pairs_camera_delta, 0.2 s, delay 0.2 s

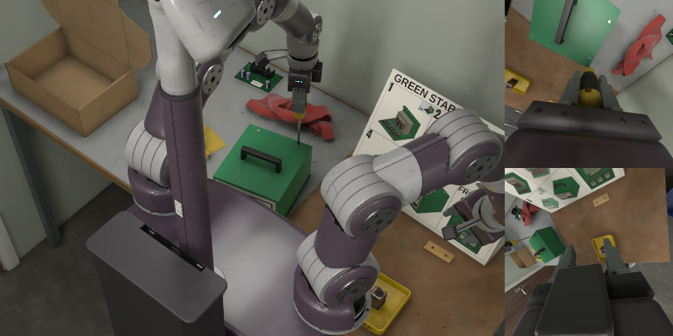R 416 112 1505, -15 21 97, 56 82 -9, 54. L 109 -155 1748, 1 64 77, 15 -76 64, 33. Base. Camera 2313, 0 -65 -76

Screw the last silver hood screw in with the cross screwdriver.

R: position x=+0 y=+0 z=+0 | L: position x=+1 y=+0 z=+3 rotation rx=+0.2 ry=+35.3 rz=+41.9 grip=-33 | base forward=+0 left=+0 turn_left=+0.0
